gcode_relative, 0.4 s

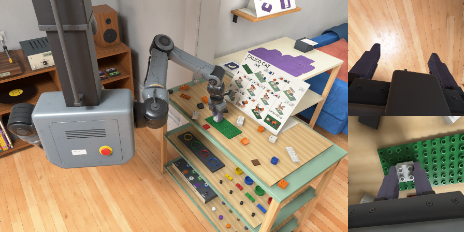R 307 -601 823, 10 -18 -98, -88 -48 0, 30. L 534 175 602, 0 0 -100, 0 -100 0, 94. Base. Camera -819 -205 1755, 77 -11 -62, -12 -99 2

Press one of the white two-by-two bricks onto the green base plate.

T1 G91 G1 X-2.0 Y1.5 Z-8.6 A0.0 B0.0 C0.0 S19.4
